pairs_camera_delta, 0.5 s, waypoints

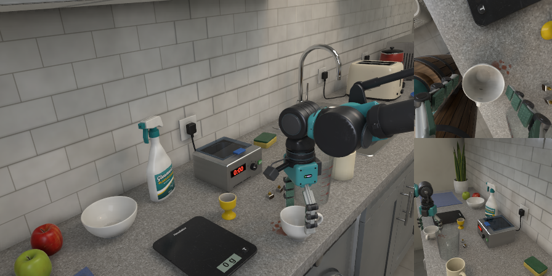R 229 196 824, 9 93 37, -17 -35 92, 106. Camera 564, -8 -93 -37

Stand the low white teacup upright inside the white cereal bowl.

position x=+0 y=+0 z=+0 grip=-27
